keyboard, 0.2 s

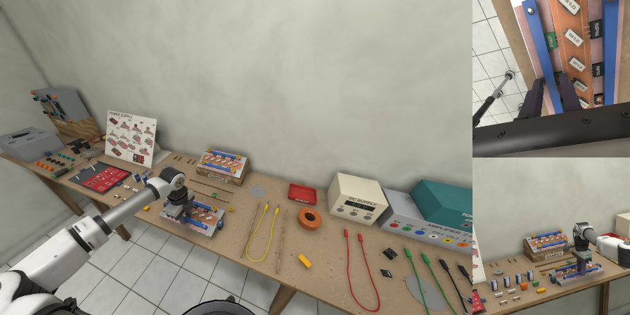R -210 585 378, 0 100 0, 38 0 93, 26. Base. Camera 632, 0 59 81, 100 0 0

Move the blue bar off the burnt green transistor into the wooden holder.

> x25
